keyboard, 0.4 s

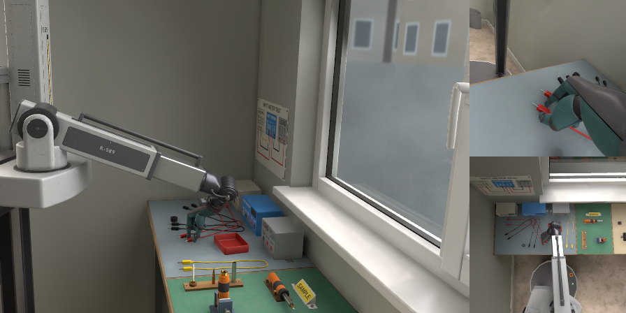R -125 662 1637, -15 98 -15, -67 1 74, 0, tips 15 38 123, 16 69 123, 6 36 87, -9 32 78, -18 32 71. Base. Camera 678, 1 22 98, 100 -4 0

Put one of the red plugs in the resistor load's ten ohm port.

> thumb 0 11 -4 index 1 -10 -2 middle 0 -2 -5 ring 0 -2 -5 little 0 -1 -6
